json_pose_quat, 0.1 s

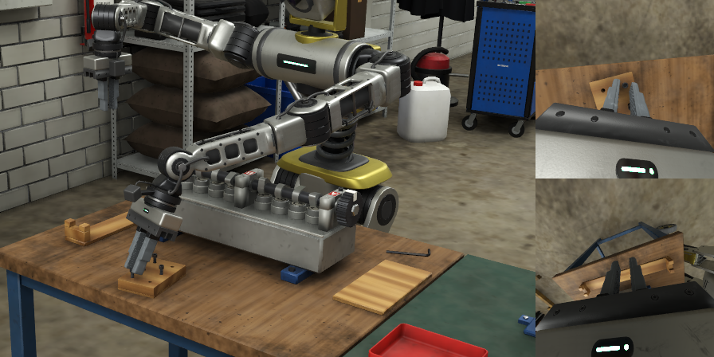R 390 -350 227, 0 0 -100, -100 0 0, 18. L 695 105 45, 43 -8 -90, -18 -98 0, 18. Base. Camera 1694 1295 738, -72 -62 -31, -66 75 4
{"right": {"position": [0.390, -0.350, 0.227], "rotation": [0.001, -0.709, 0.705, -0.001], "gripper": 0.018}, "left": {"position": [0.695, 0.105, 0.045], "rotation": [0.021, 0.971, -0.087, 0.224], "gripper": 0.018}, "base": [0.000, 0.000, 0.000]}

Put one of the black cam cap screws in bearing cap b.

{"right": {"position": [0.390, -0.349, 0.227], "rotation": [0.001, -0.708, 0.706, 0.000]}, "left": {"position": [0.695, 0.106, 0.045], "gripper": 0.000}}
